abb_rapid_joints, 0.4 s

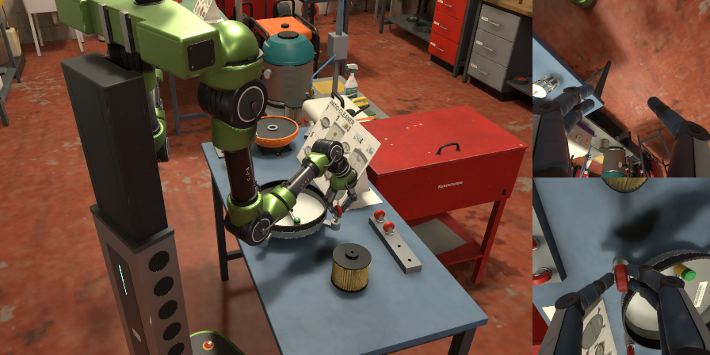R joints -3 -1 110 -17 -78 -152, 494 -224 131, -8 4 -100, -89 44 8, 13, tips 0 -16 145, 12 13 146, -12 14 147. L joints 54 9 123 -32 -100 -131, 300 609 270, 13 8 -99, -42 91 2, 74, tips 0 46 146, 12 -45 147, -12 -45 146. Torso joints 776. Base. Camera -536 -1009 1099, 56 62 -55, 73 -68 -2
T_ROB_R: MoveAbsJ [-3.0,-1.1,110.4,-16.8,-78.2,-151.8], vmax, fine, tool0;
T_ROB_R: g_MoveTo 12.8;
T_ROB_R: Set_thumb [0.0,-16.3,145.1];
T_ROB_R: Set_index [11.5,13.1,145.9];
T_ROB_R: Set_middle [-11.5,14.2,146.7];
T_ROB_L: MoveAbsJ [54.3,8.6,122.7,-31.6,-99.9,-130.9], vmax, fine, tool0;
T_ROB_L: g_MoveTo 74.2;
T_ROB_L: Set_thumb [0.0,46.1,145.7];
T_ROB_L: Set_index [11.5,-45.3,146.7];
T_ROB_L: Set_middle [-11.5,-45.1,146.4];
Set_torso [775.7];
Set_base [0.0,0.0,0.0];

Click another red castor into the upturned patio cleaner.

T_ROB_R: MoveAbsJ [-2.9,-1.2,109.9,-16.9,-77.4,-151.6], vmax, fine, tool0;
T_ROB_R: g_MoveTo 0.1;
T_ROB_R: Set_thumb [0.0,-1.6,139.6];
T_ROB_R: Set_index [11.5,-0.3,140.3];
T_ROB_R: Set_middle [-11.5,-0.5,141.0];
T_ROB_L: g_MoveTo 74.7;
T_ROB_L: Set_thumb [0.0,45.8,145.4];
T_ROB_L: Set_index [11.5,-45.7,146.7];
T_ROB_L: Set_middle [-11.5,-45.4,146.4];
Set_base [0.0,-0.1,0.0];
